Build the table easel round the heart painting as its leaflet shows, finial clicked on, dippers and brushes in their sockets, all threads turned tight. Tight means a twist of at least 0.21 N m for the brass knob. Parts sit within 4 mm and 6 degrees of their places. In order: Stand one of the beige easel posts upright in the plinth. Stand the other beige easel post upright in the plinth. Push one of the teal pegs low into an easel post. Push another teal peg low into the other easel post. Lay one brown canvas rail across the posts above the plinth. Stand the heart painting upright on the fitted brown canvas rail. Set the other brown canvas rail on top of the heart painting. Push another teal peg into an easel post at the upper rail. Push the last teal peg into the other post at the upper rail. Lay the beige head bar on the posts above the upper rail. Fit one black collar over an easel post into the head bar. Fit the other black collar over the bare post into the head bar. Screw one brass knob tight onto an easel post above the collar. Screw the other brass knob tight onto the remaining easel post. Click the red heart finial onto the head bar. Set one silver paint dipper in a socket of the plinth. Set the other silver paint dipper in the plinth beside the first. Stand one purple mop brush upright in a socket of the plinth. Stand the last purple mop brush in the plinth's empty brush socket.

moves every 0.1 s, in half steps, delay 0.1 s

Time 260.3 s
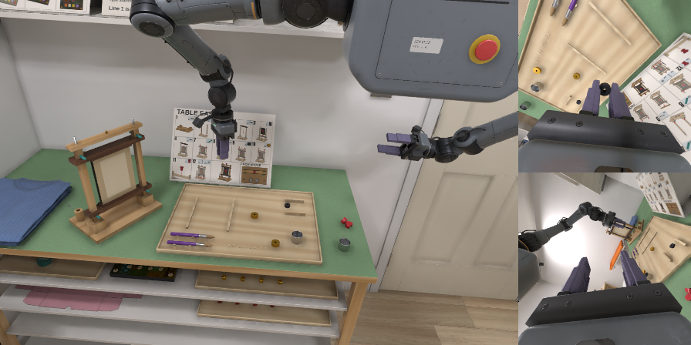C532 R609624503400490497490586550056e708566457 L474644507500600500458500591020e444528461

L412438497
L412438497
L412438497
L410440495500502500500
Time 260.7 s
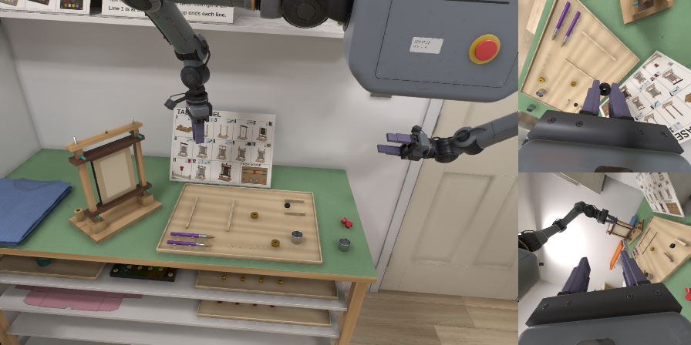C532 R609624503400490497490586550056e708566457 L455630506500600501458499591020e441514452

L409442494e500468472
L410442495e500476472
L409444497
L407446496500502500500
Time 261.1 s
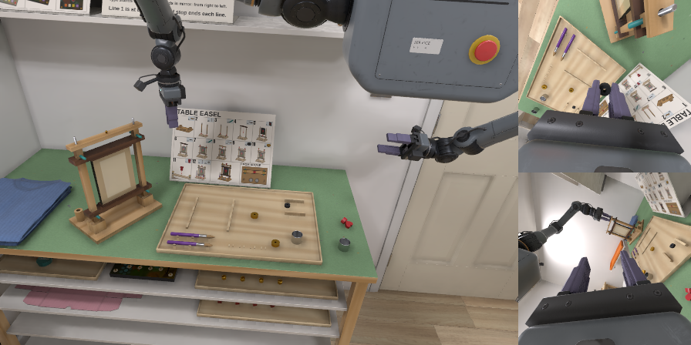C532 R609624503400490497490586550056e708566457 L434617505500600501459499591020e441505445

L406448494
L406454494
L414472496499502502500
L432496498
